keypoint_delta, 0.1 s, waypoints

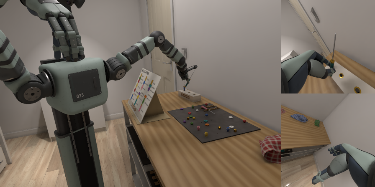R -148 16 373, 0 100 0, 70 0 -71, 81, tips 13 -10 103, 18 89 104, 3 90 105, -11 90 102. L 326 342 1363, 37 91 16, 9 14 -99, 1, tips 13 -30 104, 14 -48 106, 6 -38 53, -8 -36 47. Base. Camera 482, -3 28 96, 100 9 0

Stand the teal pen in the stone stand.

R500500500499500499499500499 L508515515522489506518493497t501488496i502513496m500500500r500501501 B500500500
